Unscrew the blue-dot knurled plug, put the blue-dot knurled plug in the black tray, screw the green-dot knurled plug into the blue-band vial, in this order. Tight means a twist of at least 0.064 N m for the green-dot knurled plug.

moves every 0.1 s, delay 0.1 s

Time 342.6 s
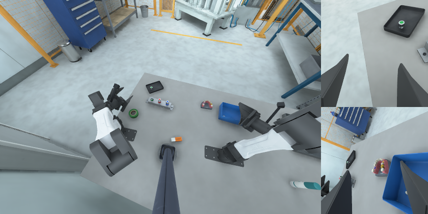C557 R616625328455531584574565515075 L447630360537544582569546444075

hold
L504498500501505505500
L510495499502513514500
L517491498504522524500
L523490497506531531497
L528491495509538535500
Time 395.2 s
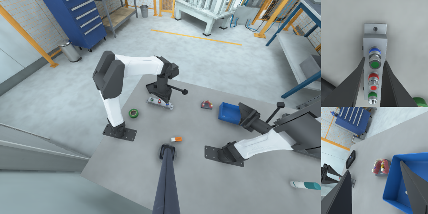C557 R616625328455531584574565515075 L514640348505600500451503413029

hold
L502497501501499498500
L502497501501501498500
L502497501502509498495
L502497500503521499500
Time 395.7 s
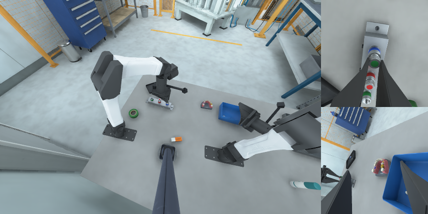C557 R616625328455531584574565515075 L513640348505600500458502409017

L503497500503538499500
L503498500503552499500
L503498500503559499500
L503498501503560500500
L502498502503560500500
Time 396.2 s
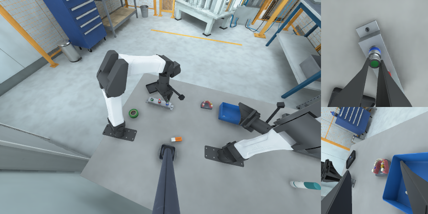C557 R616625328455531584574565515075 L513640348506600502411506455017

L503498502503560500500
L503498502503560500500
L503498502504561499500
L503498502504560499500
L503498501504559500500
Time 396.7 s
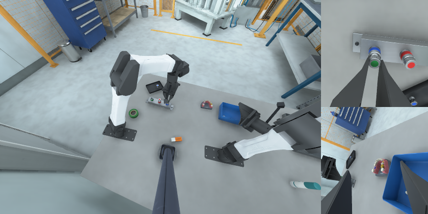C557 R616625328455531584574565515075 L514641348507600501416505555017

L503498501504560500500
L503498501504561500500
L502498500504561500500
L502498500504560499500
L501497500504561499500
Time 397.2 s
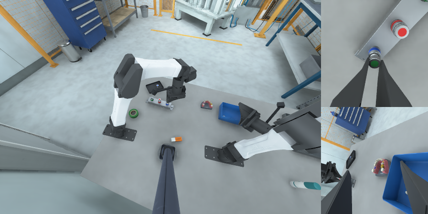C557 R616625328455531584574565515075 L514641348506600499503500600017

L501497500505561499500
L501497500505561498500
L501497500504560498500
L501497500505559498500
L501497500505556498500
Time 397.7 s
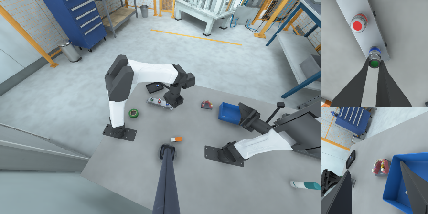C557 R616625328455531584574565515075 L515641347506600498588496547017

L501498500504537498500
L502498500502516499500
hold
L501498501
L501498501500501498512
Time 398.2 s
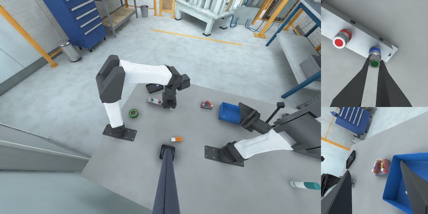C557 R616625328455531584574565515075 L515640347505600499600495496017

hold
hold
hold
L501498500500497498500
L502498500499476499500
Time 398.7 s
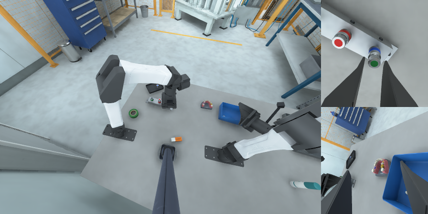C557 R616625328455531584574565515075 L515640347506600499600494496029

L501499501498453499500
L504499501497441499500
L503501500496438500500
L502501500495437500500
L500502500495438501500
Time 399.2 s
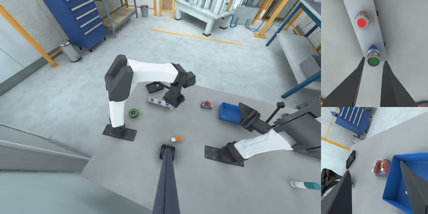C557 R616625328455531584574565515075 L515640348508600500568495573029

L499501502495438501500
L499501503495436501500
L498500502495437501500
L498501502495436501500
L498500501495437501500
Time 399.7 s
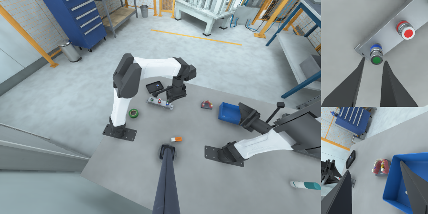C557 R616625328455531584574565515075 L515640348508600501467502594029

L499500501495437500500
L499500501495437500500
L497500499495438500500
L497497499496437499500
L500494500497437498500
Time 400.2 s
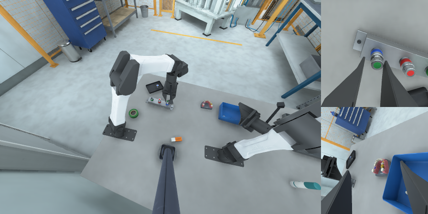C557 R616625328455531584574565515075 L514641348505600500401505514029

L502494500497437498500
L502496500497438498500
L501497500498443498500
L500497501498452498500
L500497502499467498500
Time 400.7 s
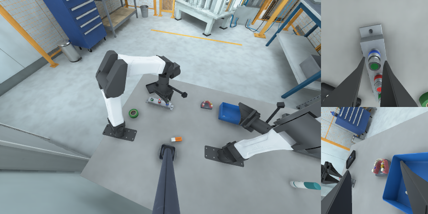C557 R616625328455531584574565515075 L514640347505600500437504422029

L501498501500482498484
L502498501500492498500
hold
L503497501
L503497501502501498500
L502497502502508498495
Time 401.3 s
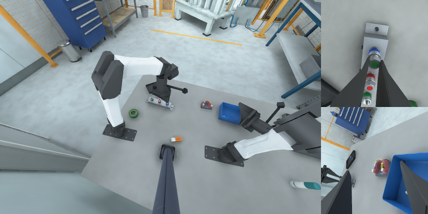C557 R616625328455531584574565515075 L514640347505600499456502410017

L502498501503519498500
L503498500504537499500
L503498501504551500500
L503498501503559500500
L503498501503561499500
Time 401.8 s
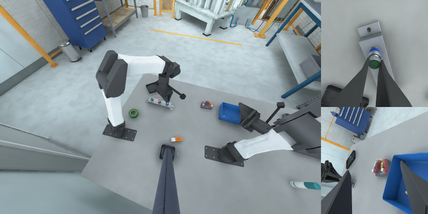C557 R616625328455531584574565515075 L513640348505600502416505446017

L503498502503560499500
L503498503504560499500
L503498503504560499500
L504498502504559499500
L504498502504559500500
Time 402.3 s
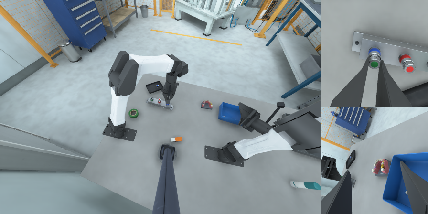C557 R616625328455531584574565515075 L513641348506600501411505546017

L504498502504559500500
L504497502503560499500
L505497501503560499500
L504498501504561499500
L503498501505560499500
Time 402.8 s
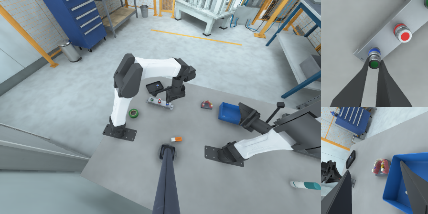C557 R616625328455531584574565515075 L514641348506600499493502600017

L503498500505560498500
L502498500504560498500
L502498500504560498500
L502498500505560498500
L501498500505559498500
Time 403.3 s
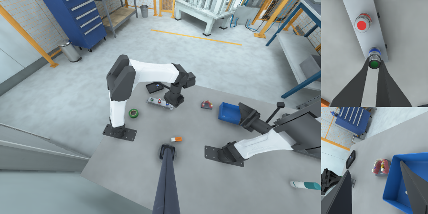C557 R616625328455531584574565515075 L515641348506600498583496556017

L501498500505556498500
L501498499503538498500
L501499499501516498500
hold
hold
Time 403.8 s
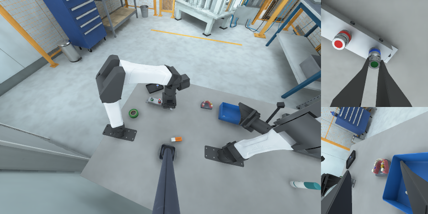C557 R616625328455531584574565515075 L515641348506600499600494496017

L501499500500501499512
hold
hold
hold
L501499500499487499500
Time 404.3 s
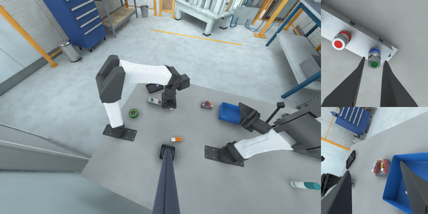C557 R616625328455531584574565515075 L515641348506600499600494496029

L501499500498464499500
L502499502497446499500
L503500501496440499500
L502502499495439500500
L501502499495437501500
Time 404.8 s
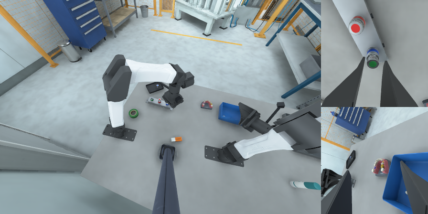C557 R616625328455531584574565515075 L515640348508600500576494564029

L500501501495436501500
L499501502495436501500
L498501502495436501500
L498501501495437501500
L499500500495437500500
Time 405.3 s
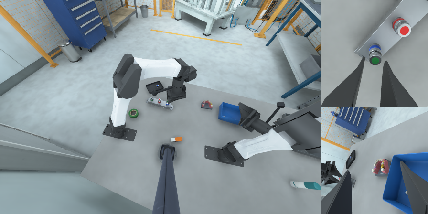C557 R616625328455531584574565515075 L514640348507600501477501597029

L499500500495438500500
L499500499495437500500
L498500499495437500500
L497498498495437500500
L499495499496438498500
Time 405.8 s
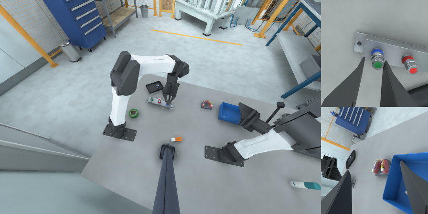C557 R616625328455531584574565515075 L514641348505600500403505524029

L501494500497437498500
L501495500498437498500
L502496501498440498500
L501497501498447498500
L501497502498459498500
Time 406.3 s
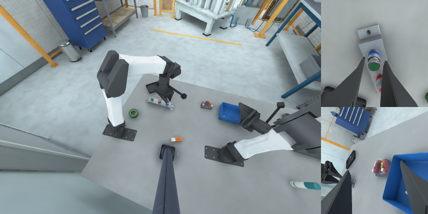C557 R616625328455531584574565515075 L514640347505600500431504428029

L500498502499475498500
L501498501500488498484
L501497500501495498500
L502497501
hold
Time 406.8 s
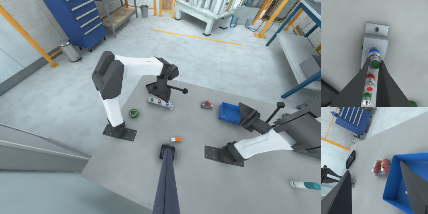C557 R616625328455531584574565515075 L514640347505600500457502410017

L502497501502504498495
L502497501502513498500
L502497500503528498500
L502498501504545499500
L502498501504556499500
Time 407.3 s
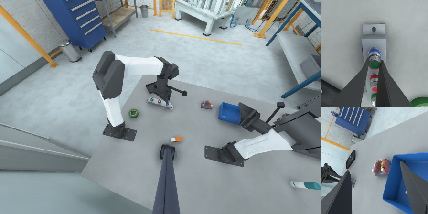C557 R616625328455531584574565515075 L513641348506600501436505423017

L502498501503561500500
L502497501503561500500
L502497503504561500500
L502497503504559499500
L503497503504560499500
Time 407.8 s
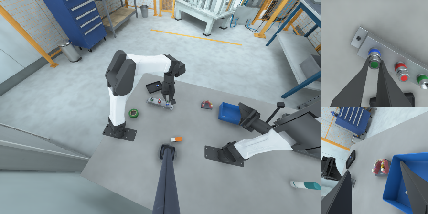C557 R616625328455531584574565515075 L513641348506600501401506516017

L503497503504560499500
L503497502504560500500
L503497502504560500500
L504497502504561499500
L504498501504560499500
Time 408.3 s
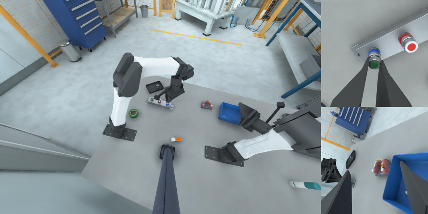C557 R616625328455531584574565515075 L514642348506600500463503593017

L503498501504561499500
L502498500504561499500
L502498500505560498500
L502498500505560498500
L502498500504561498500
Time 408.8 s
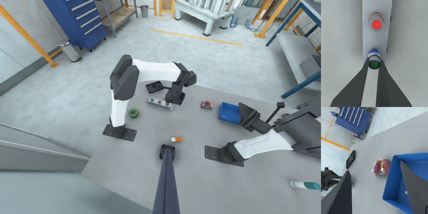C557 R616625328455531584574565515075 L514641348506600499561497579017

L502498499504560498500
L501497499505560498500
L501498500504549498500
L501498499502527499500
L501498499501509499500
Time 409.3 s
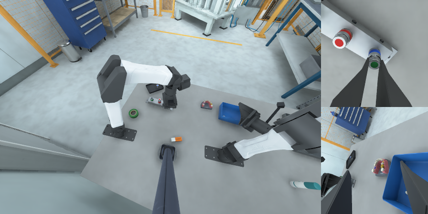C557 R616625328455531584574565515075 L515641348506600499600494499017

hold
hold
L501498500500501498512
hold
hold
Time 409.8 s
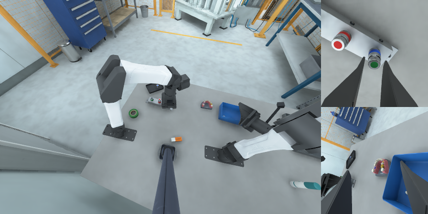C557 R616625328455531584574565515075 L515641348506600499600494496029

hold
L501498500500488498500
L501499500498464499500
L502499501497445499500
L505500501496439499500
L503501500496438500500
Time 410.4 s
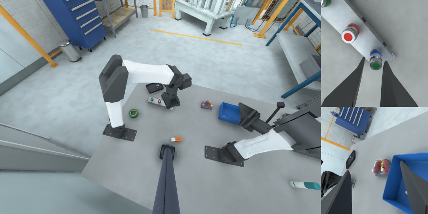C557 R616625328455531584574565515075 L514641348507600500592494538029

L501502499495439501500
L499502500495437501500
L498501502495437501500
L499500501495437501500
L499500501495437500500
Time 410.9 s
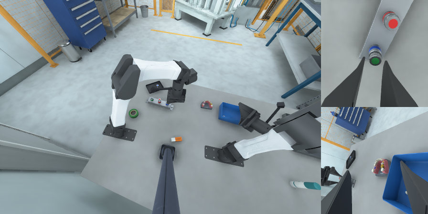C557 R616625328455531584574565515075 L515641348508600500510499600029

L498500501495437500500
L498500501495437501500
L499500500495437501500
L500500499495436500500
L497500498495436500500
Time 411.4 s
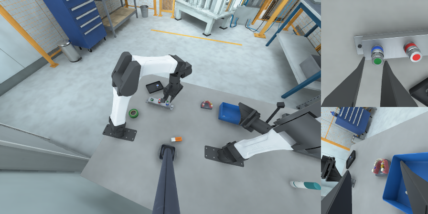C557 R616625328455531584574565515075 L515641349507600502417505555029

L498498498496437499500
L501495500497436498500
L502494501497437497500
L501495502498441498500
L500497501498447498500
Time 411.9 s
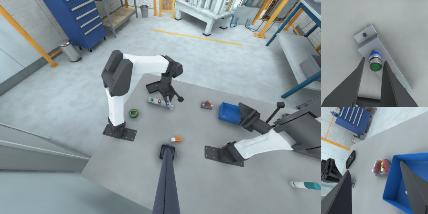C557 R616625328455531584574565515075 L514641348506600500413505451029

L500498502498460498500
L500498502499475498500
L502497501500488498484
hold
hold
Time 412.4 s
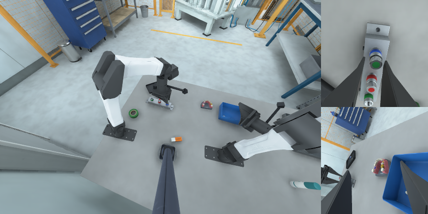C557 R616625328455531584574565515075 L514641348505600500456503410022

L503497502502499498500
L503497501502504498500
L503497501503513498495
L503497502504528498500
L503497502504545498500
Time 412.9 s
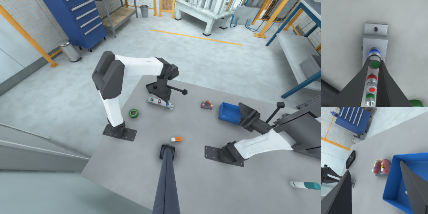C557 R616625328455531584574565515075 L514641348505600501447504415017

L503498501503556499500
L503498502503560499500
L503498503503560499500
L503498503504559499500
L503497503504559499500
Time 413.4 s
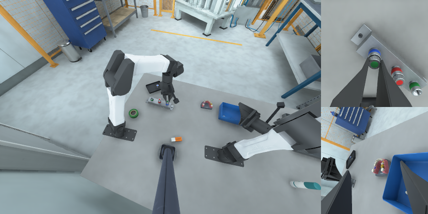C557 R616625328455531584574565515075 L513641348506600500400506496017

L503497503504560499500
L503497503504560499500
L503497503504560499500
L504497502504560499500
L504497502504560499500
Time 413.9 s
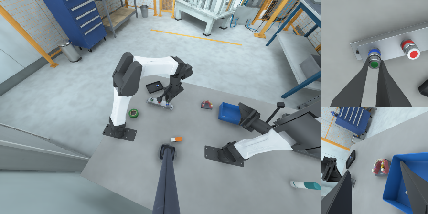C557 R616625328455531584574565515075 L514642348506600500445504583017

L503497502504561499500
L503497501504560499500
L502497501504561498500
L502497500504561498500
L502497500505561498500
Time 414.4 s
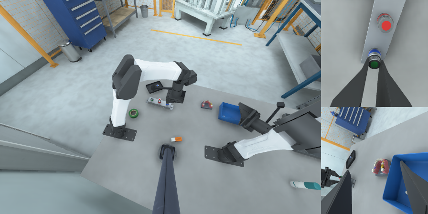C557 R616625328455531584574565515075 L514642348506600498544499590017

L502498500505560498500
L501498500505560498500
L501497500505560498500
L501498499504547498500
L501498499502525498500
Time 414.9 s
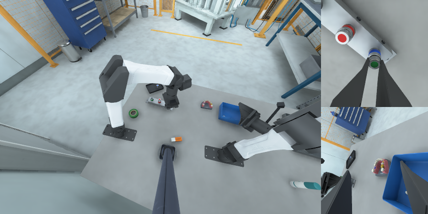C557 R616625328455531584574565515075 L515641348506600499599494509017

L501498500501509499500
hold
hold
L501498500501501498512
hold
hold
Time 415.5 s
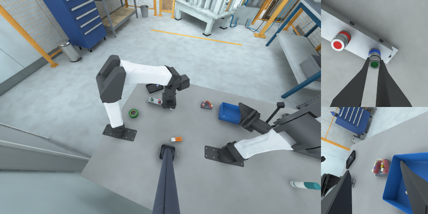C557 R616625328455531584574565515075 L515641347506600499600494496023

hold
L501498500500488499500
L502498501498467499500
L503499502497450499500
L504501501496443500500
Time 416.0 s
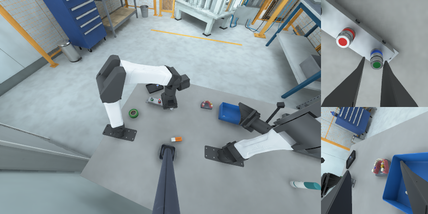C557 R616625328455531584574565515075 L514641348506600499598494516029

L502502499496442501500
L501501499495441501500
L500501499495442501500
L499500501496440501500
L498500502496439501500
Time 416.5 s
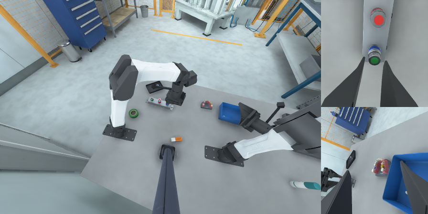C557 R616625328455531584574565515075 L515641348508600500540497592029

L498500502495441501500
L498501502495440501500
L499501501495440501500
L499500500495441501500
L498500500495441501500
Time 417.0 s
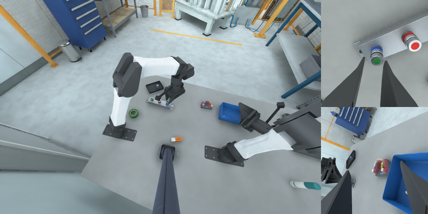C557 R616625328455531584574565515075 L515641348508600501440504580029

L497501499495440501500
L497500496495441500500
L499496498497441499500
L500494500498440498500
L501494501498443497500
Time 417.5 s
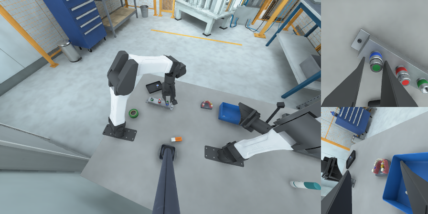C557 R616625328455531584574565515075 L514642347505600500401505491029

L501496501498450498500
L501497502499462498500
L500498502500477498500
L500498502500488498500
hold
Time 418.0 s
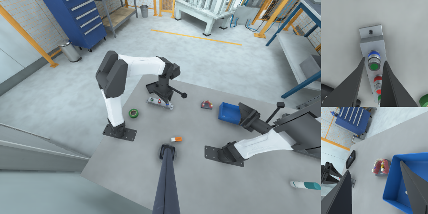C557 R616625328455531584574565515075 L514641347505600501433504426029

L501497501
hold
L501497501501499498471
hold
hold
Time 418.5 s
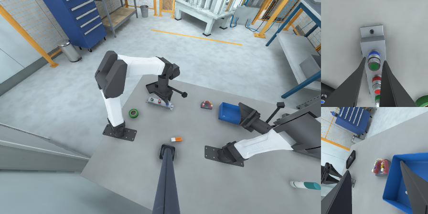C557 R616625328455531584574565515075 L514641347505600500435504424017

hold
L501497502502511499500
L501498502503533499500
L501498502504552499500
L502498503504558499500
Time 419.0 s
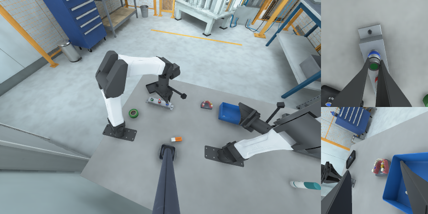C557 R616625328455531584574565515075 L514641347506600501422505438016

L502498505504559500500
L502498505504560500500
L503498505504559499500
L504498505504560498500
L505498505505560498500
